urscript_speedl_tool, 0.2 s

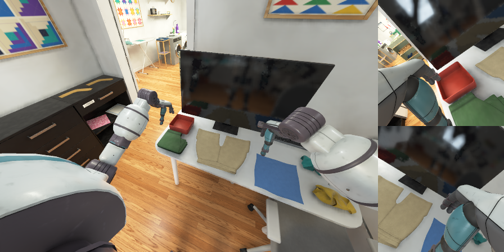R 369 480 398, 0 100 0, 43 0 90, 104, tips 21 -4 153, 30 120 155, 6 120 155. L -162 580 724, 0 100 0, -43 0 -90, 119, tips 21 13 152, 30 -130 154, 6 -130 154. Base. Head 25 43. Camera 1080, 0 68 73, 100 0 0

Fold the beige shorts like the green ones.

speedl(in_tool([0.000, 0.000, 0.000, 0.00, 0.00, 0.00]), a=5) # right
rq_move(32) # right
set_thumb([0.000, 0.000, 0.000]) # right
set_index([0.000, 0.000, 0.000]) # right
set_middle([0.000, 0.000, 0.000]) # right
speedl(in_tool([0.000, 0.000, 0.000, 0.00, 0.00, 0.00]), a=5) # left
rq_move(0) # left
set_thumb([0.000, 0.000, 0.000]) # left
set_index([0.000, 0.000, 0.000]) # left
set_middle([0.000, 0.000, 0.000]) # left
set_base([0.059, 0.141, 0.04])
set_head([0.00, 0.00])
